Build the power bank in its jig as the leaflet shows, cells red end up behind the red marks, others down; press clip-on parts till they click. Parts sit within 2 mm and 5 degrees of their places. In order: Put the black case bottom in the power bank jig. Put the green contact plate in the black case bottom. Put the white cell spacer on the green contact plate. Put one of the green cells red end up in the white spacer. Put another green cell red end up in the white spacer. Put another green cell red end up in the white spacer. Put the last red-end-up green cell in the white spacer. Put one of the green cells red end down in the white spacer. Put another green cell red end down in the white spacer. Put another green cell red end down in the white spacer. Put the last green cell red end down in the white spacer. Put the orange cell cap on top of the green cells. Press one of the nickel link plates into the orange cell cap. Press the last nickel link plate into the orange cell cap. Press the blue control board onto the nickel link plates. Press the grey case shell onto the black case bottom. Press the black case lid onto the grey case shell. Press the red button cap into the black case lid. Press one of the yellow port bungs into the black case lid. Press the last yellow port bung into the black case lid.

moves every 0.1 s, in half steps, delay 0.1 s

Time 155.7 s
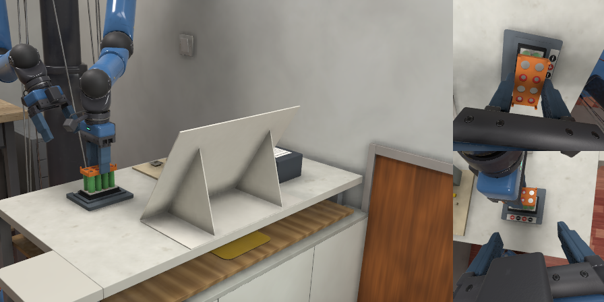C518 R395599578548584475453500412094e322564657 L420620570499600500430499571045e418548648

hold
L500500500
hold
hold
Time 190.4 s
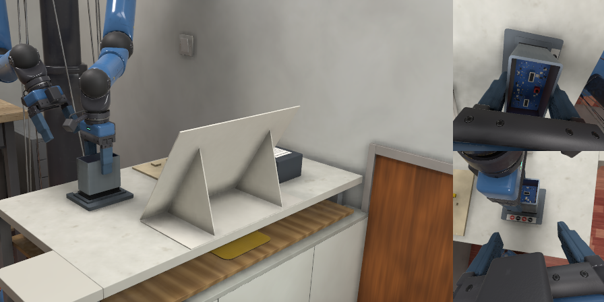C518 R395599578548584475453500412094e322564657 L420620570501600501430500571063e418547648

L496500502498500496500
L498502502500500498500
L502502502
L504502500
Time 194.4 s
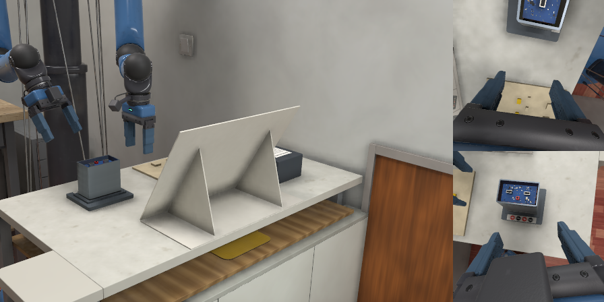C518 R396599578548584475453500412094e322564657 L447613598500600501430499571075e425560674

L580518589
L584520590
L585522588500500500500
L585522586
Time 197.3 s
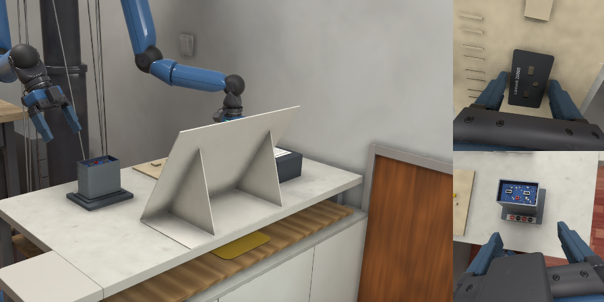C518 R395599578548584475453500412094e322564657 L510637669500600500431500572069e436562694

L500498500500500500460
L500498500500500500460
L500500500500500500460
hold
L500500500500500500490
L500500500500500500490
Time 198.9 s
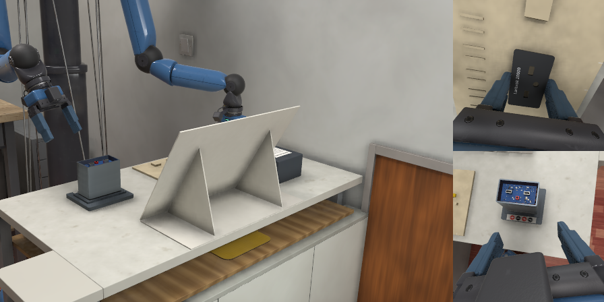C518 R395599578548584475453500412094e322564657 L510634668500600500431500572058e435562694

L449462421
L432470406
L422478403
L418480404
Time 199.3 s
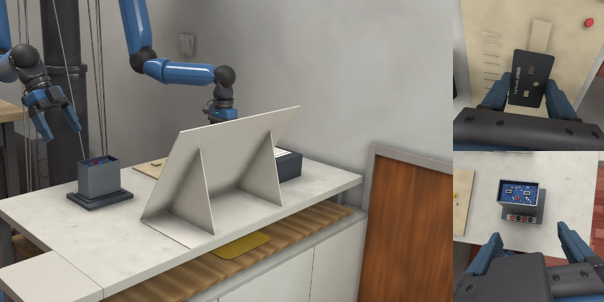C518 R395599578548584475453500412094e322564657 L498626650500600501431500572058e430563693

L416478406500498502500
L416474406
L418470408
L416468406
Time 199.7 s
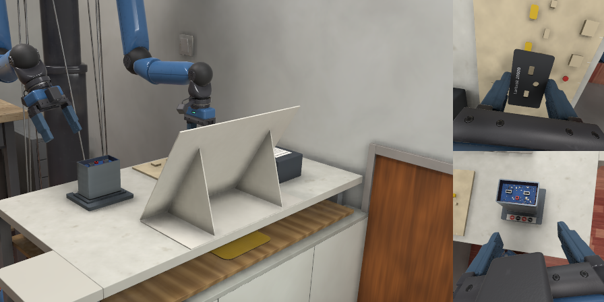C518 R395599578548584475453500412094e322564657 L479621630500600501430499571058e427563689

L416468406
L418468406
L418470406
L418472406
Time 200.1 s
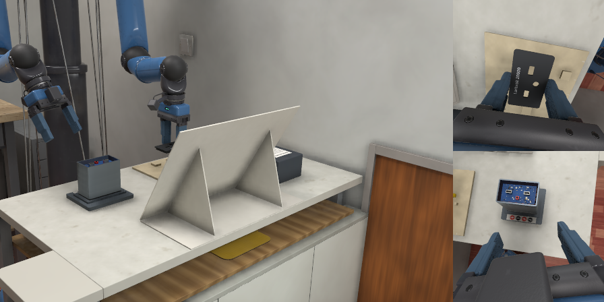C518 R395599578548584475453500412094e322564657 L461614609500600501430499571058e427561679

L416474406
L414478406498500500500
L412480408
L409482414
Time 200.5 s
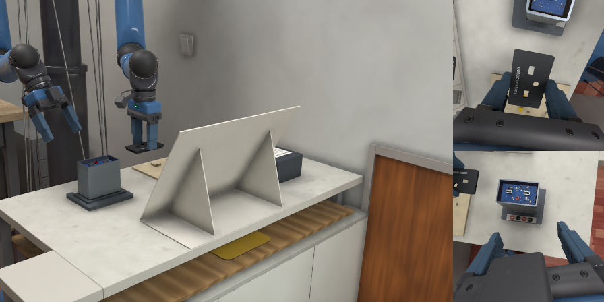C518 R395599578548584475453500412094e322564657 L442609588500600501430500571058e424556664

L409486420
L417496434
L432504450
L458514472
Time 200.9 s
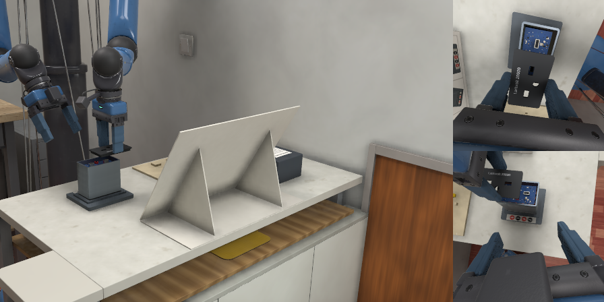C518 R395599578548584475453500412094e322564657 L423607572500600501430499571058e419549651

L481520488
L494514497
L500506500
hold
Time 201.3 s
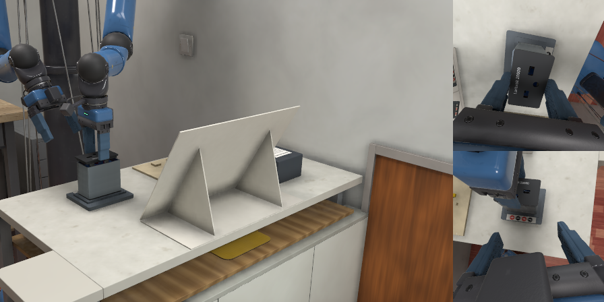C518 R395599578548584475453500412094e322564657 L419610570500600500430500571058e418548649

hold
hold
L506500501499498494500
L510500501497498488500
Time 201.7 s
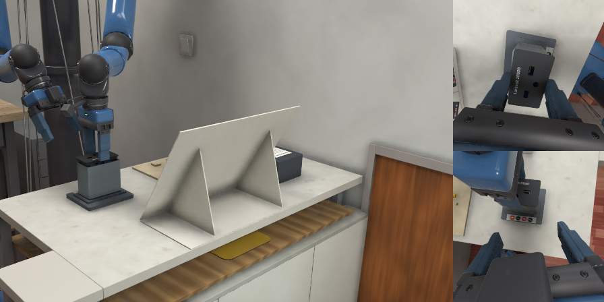C518 R395599578548584475453500412094e322564657 L419611570500600500430500571058e418549650

L506502501497500490500
L502504500
L496504500
L494502501
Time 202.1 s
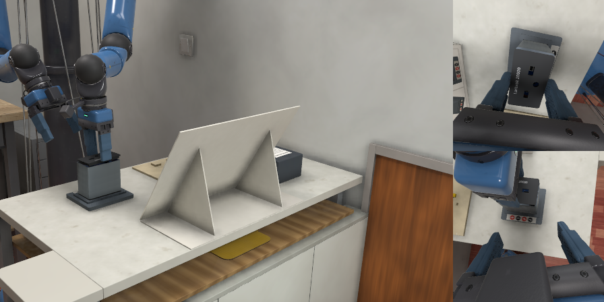C518 R395599578548584475453500412094e322564657 L420611570506600499430505571058e417549650

L496504500501500506500
L500506500505500512500
L502504500503500510500
L502502500
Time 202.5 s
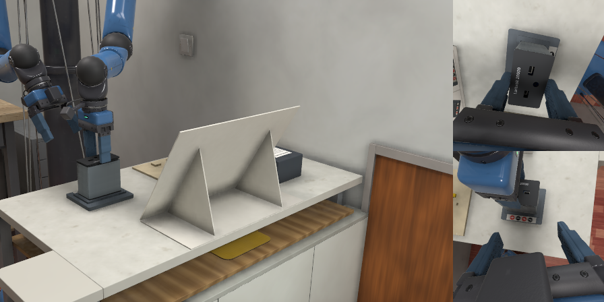C518 R395599578548584475453500412094e322564657 L420612570500600501429500571058e418548649

hold
hold
L500506502
L500512502
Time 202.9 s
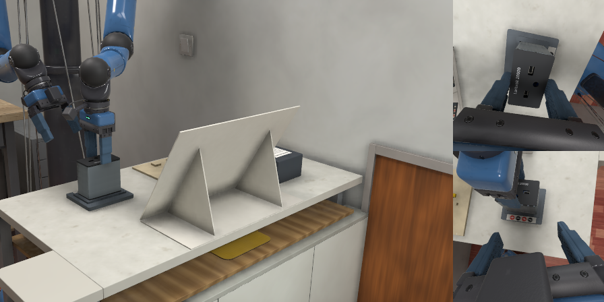C518 R395599578548584475453500412094e322564657 L420613570500600500429500571058e418548649

L502516502
L502520502
L500522502
L500518502
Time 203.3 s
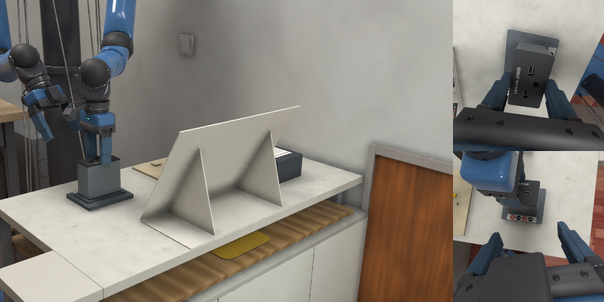C518 R395599579548584474453500412094e322564657 L420613570500600500429500571058e418548649

L502512502
L502504502
hold
hold
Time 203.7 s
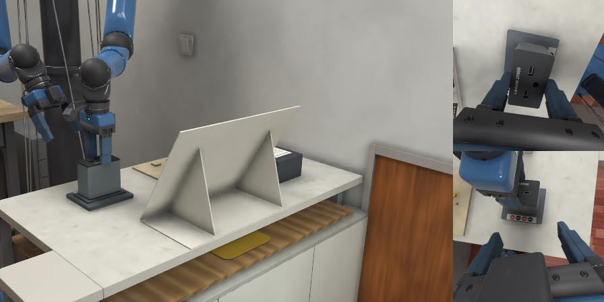C518 R395599578548584475453500412094e322564657 L420613569500600500429500571058e418548649

hold
L500500500500500500500
hold
hold
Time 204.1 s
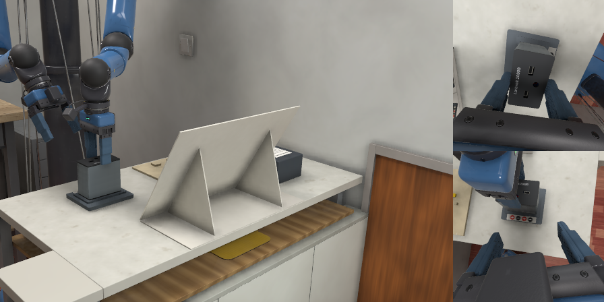C518 R395599578548584475453500412094e322564657 L420613570500600500429500571058e418548649

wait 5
L500500500500500500514
L500500500500500500510
hold
hold
hold
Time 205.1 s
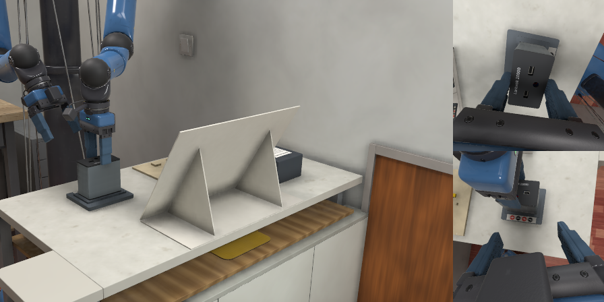C518 R395599578548584475453500412094e322564657 L420613570500600500429500571064e418548649

hold
hold
L500494502
L500490502
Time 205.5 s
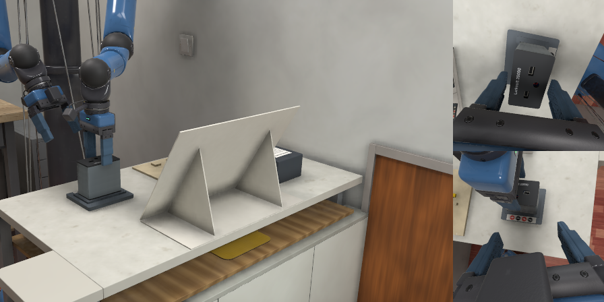C518 R395599578548584475453500412094e322564657 L420613569500600500429500571068e418548649

L500492502502500500500
hold
L500498500
hold
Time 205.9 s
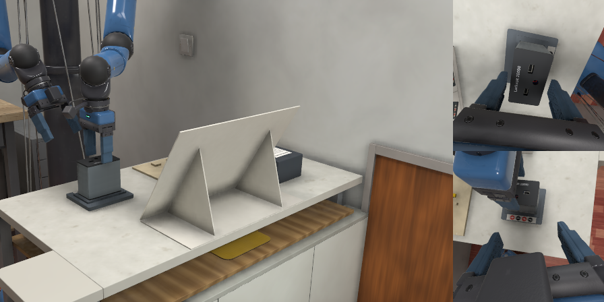C518 R395599578548584475453500412094e322564657 L420612570500600501429499571068e418548649

L500500500500500500460
L507492507500500500460
L520482518500500500460
L542486544
L566500572500500500464
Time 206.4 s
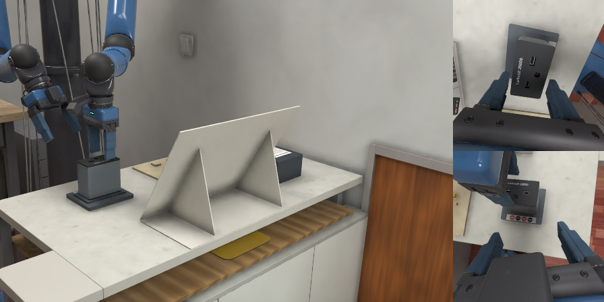C518 R395599578548584475453500412094e322564657 L425609574500600501429499571048e420551654

L578512593
L577518603
L573524609
L569528610
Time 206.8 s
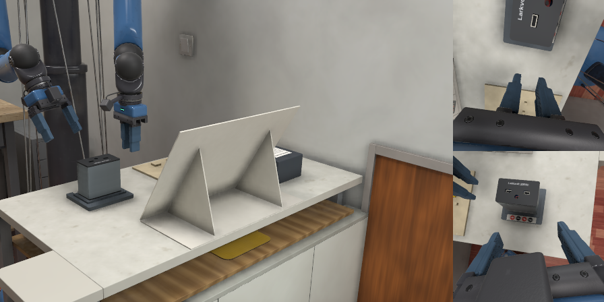C518 R396599578548584475453500412094e322564657 L442613596499600500430500571027e424560674

L564530612
L562530612
L562528612
L562526614
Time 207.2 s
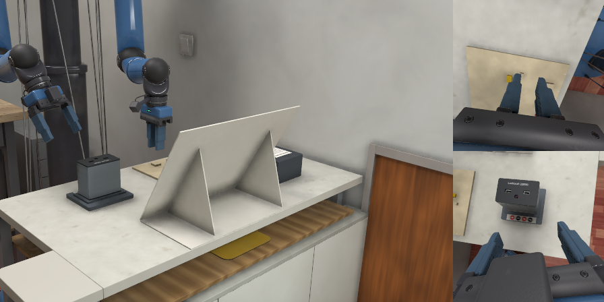C518 R395599578548584475453500412094e322564657 L456619621499600500430500571027e421564693

L562524614
L562520614
L553518603
L540520588500500498500
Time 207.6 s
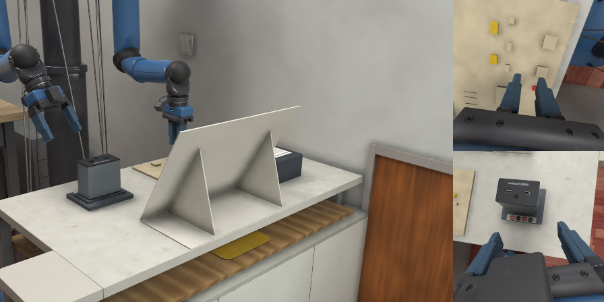C518 R395599578548584475453500412094e322564657 L469624646499600500429500571027e414564704

L527522563
L515524535
L507520515
R500500500 L502510504
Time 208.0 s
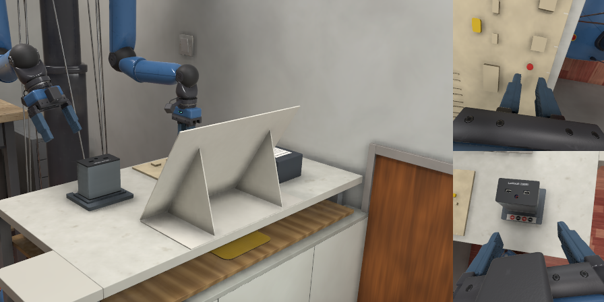C518 R395599578548584475453500412094e322564657 L473628655500600500430500571027e411564706

hold
hold
L496514498500502500496
L495530493
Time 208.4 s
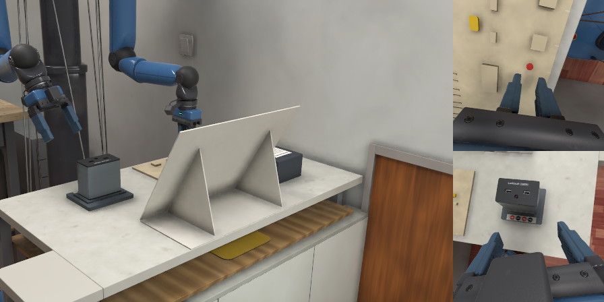C518 R395599578548584475453500412094e322564657 L472630655500600500430500571027e411564706

L496536496
L498534498500500500506
L500520500
L500506500
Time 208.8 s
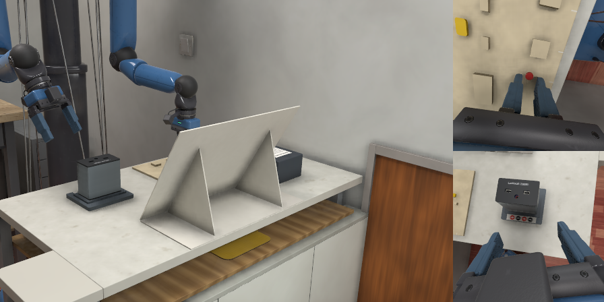C518 R395599578548584475453500412094e322564657 L472637654500600500430500572023e412564705

hold
hold
hold
hold
L500500500500500500478
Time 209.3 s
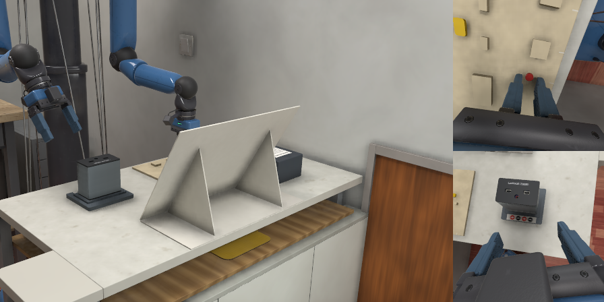C518 R395599578548584475453500412094e322564657 L472637654500600500430500572023e412564705

hold
hold
L500498500
hold
hold
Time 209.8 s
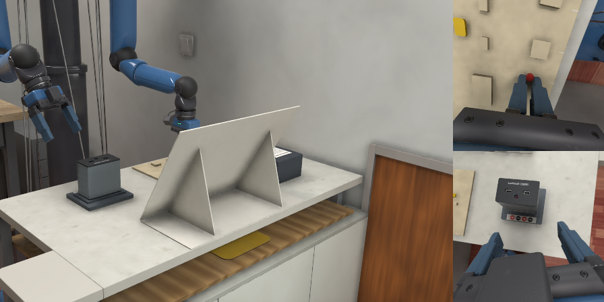C518 R395599578548584475453500412094e322564657 L472637654500600500430500572012e412564705

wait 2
L500482500
L497464492
L479456460
L462458428
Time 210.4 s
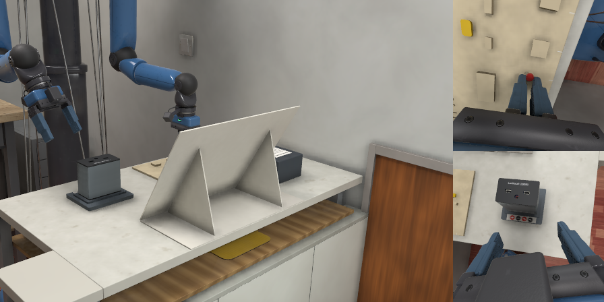C518 R395599578548584475453500412094e322564657 L471632652500600500430500572012e413564706

L450464409
L443470401
L441470400
L438468402
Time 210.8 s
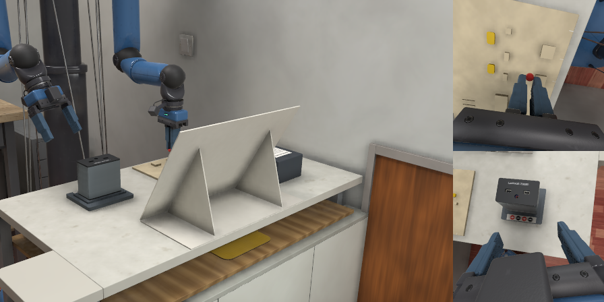C518 R395599578548584475453500412094e322564657 L459624632501600501430500572012e419564699

L438464402
L438462402
L438462402
L438464404
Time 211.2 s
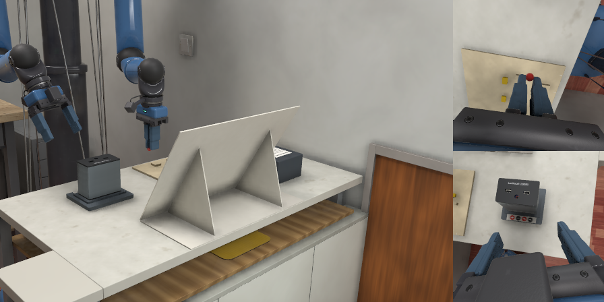C518 R395599578548584475453500412094e322564657 L444615608500600500430500572012e422563684

L436466404
L436468404
L434472406
L433478414
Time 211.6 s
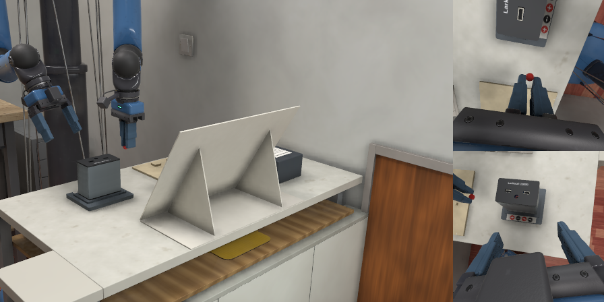C518 R395599578548584475453500412094e322564657 L432609589500600501430500572012e421557665

L440490428
L450500447
L471512469
L489518489
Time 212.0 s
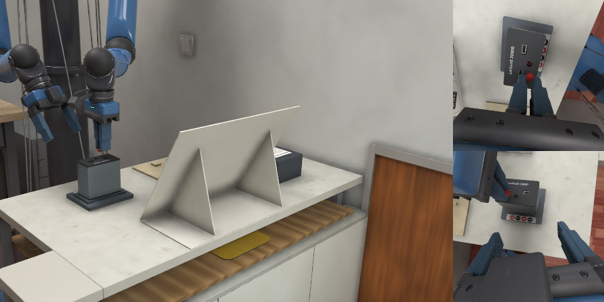C518 R395599578548584475453500412094e322564657 L419608574500600501430499572012e418551654

L498514498
L500508500
hold
hold
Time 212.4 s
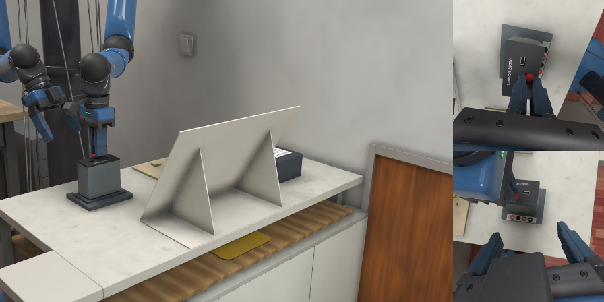C518 R395599578548584475453500412094e322564657 L419611574500600500430500572012e418551653

hold
L504500500
L506502501
L504506500
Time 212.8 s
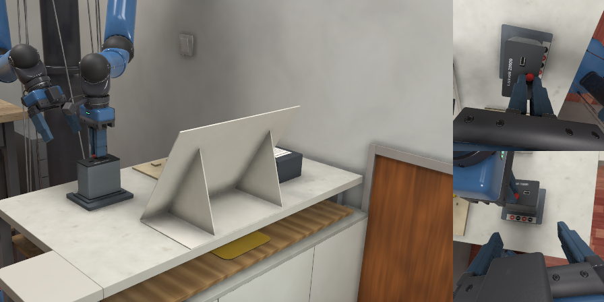C518 R395599578548584475453500412094e322564657 L419611574500600500430500572012e418551653

L500510500
L500514500
L500514500
L500514502
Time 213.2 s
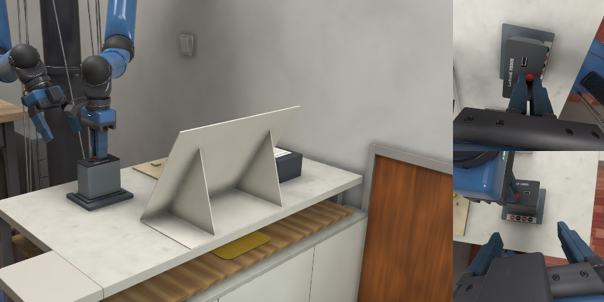C518 R395599578548584475453500412094e322564657 L419612573499600500430500572012e418551653

L500512502500498498500
L500508500
L500504500
L500502502
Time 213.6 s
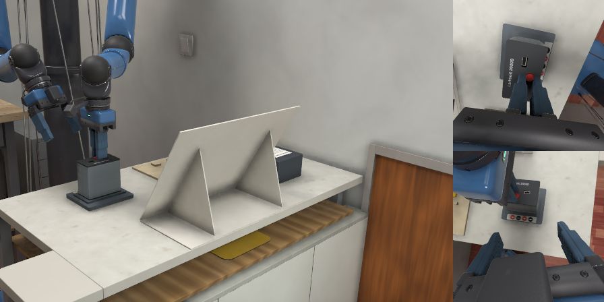C518 R395599578548584475453500412094e322564657 L419612573500600499430501571012e418551654

hold
hold
L500502500500500500514
L500502500500500500508
hold
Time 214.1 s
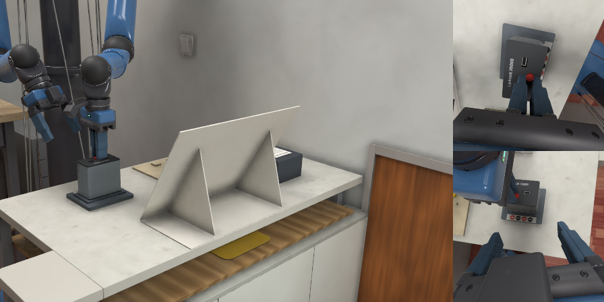C518 R395599578548584475453500412094e322564657 L419612573500600499430501571012e418551654

hold
hold
hold
L504482502500502500512
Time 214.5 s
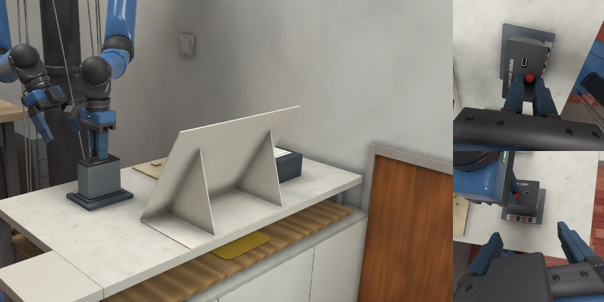C518 R395599578548584475453500412094e322564657 L419612573500600500430500571020e418551654

L509466507500508500500
L530472519500524500500
L551486531502540500500
L563498538502550500500
